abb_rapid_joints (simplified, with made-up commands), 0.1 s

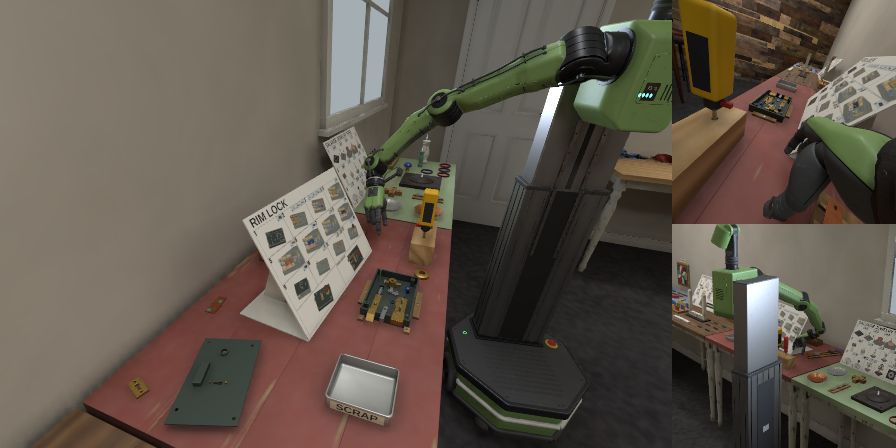R joints -48 55 37 58 76, 75 -607 60, 15 27 -95, 97 -24 8, 48, tips 15 3 125, 15 89 126, 6 44 74, -10 40 66. Torso joints 803. Base. Camera 1041 -644 550, -88 -11 -45, -14 99 3
MoveAbsJ [-48.2,55.3,37.3,57.7,76.2], v10, fine, tool0;
g_MoveTo 48.4;
Set_thumb [14.7,3.1,124.5];
Set_index [14.8,89.4,125.5];
Set_middle [6.5,43.5,74.0];
Set_ring [-9.9,40.1,65.9];
Set_torso [803.1];
Set_base [0.0,0.0,0.0];

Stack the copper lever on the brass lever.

MoveAbsJ [-48.2,55.2,37.1,57.9,76.1], v10, fine, tool0;
g_MoveTo 48.3;
Set_thumb [14.7,3.2,124.5];
Set_index [14.9,89.6,125.5];
Set_middle [6.4,43.4,74.2];
Set_ring [-9.9,40.2,65.7];
Set_base [-7.7,0.0,0.6];
